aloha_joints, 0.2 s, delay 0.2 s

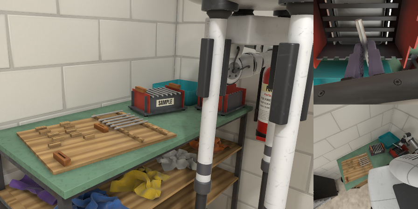R joints 93 97 -81 102 99 -98 -23, 613 -328 165, 0 0 -100, -55 84 0, 9. Torso joints 687. Base. Camera -523 687 413, 85 -46 -26, -47 -88 2
[1.622, 1.692, -1.409, 1.783, 1.726, -1.703, -0.398, 0.08, 0.687, 0.000, 0.000, 0.000]

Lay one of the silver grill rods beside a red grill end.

[1.632, 1.673, -1.453, 1.527, 1.667, -1.694, -0.466, 0.00, 0.687, 0.000, 0.000, 0.000]
